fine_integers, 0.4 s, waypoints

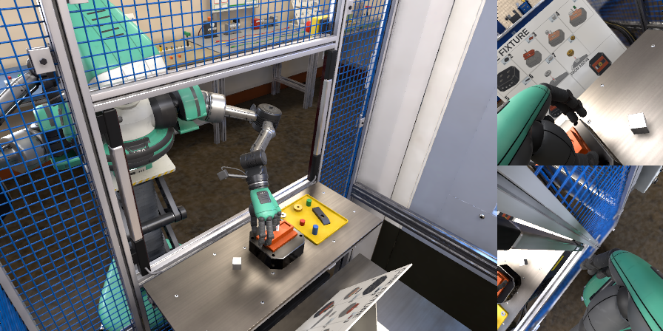R 281 -106 378, 18 79 -58, 35 -60 -72, 96, tips 15 -12 123, 21 106 124, 4 106 125, -13 107 122, -28 104 102. L 538 187 91, 11 -12 -99, -97 21 -13, 48, tips 15 -15 124, 23 -78 126, 6 -78 125, -10 -40 65, -22 -39 58. Base. Camera 1100 -258 821, -67 48 -56, 57 82 2
28108,-10636,37807,-21978,-2999,-4083,9600,1496,-1197,12309,2110,10566,12423,398,10620,12530,-1252,10670,12162,-2813,10437,10222,53814,18682,9101,-19511,24403,-2512,4814,1480,-1516,12442,2345,-7814,12550,614,-7845,12517,-983,-4013,6544,-2160,-3949,5795,0,0,0

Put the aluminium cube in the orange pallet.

28098,-10644,37818,-21973,-3001,-4083,9600,1493,-1193,12310,2112,10562,12425,393,10616,12531,-1256,10666,12164,-2816,10434,10224,53328,11658,4677,-15945,29534,-2350,4818,1487,-1454,12442,2347,-7805,12551,614,-7832,12516,-984,-4009,6592,-2164,-3955,5952,-2,8,1
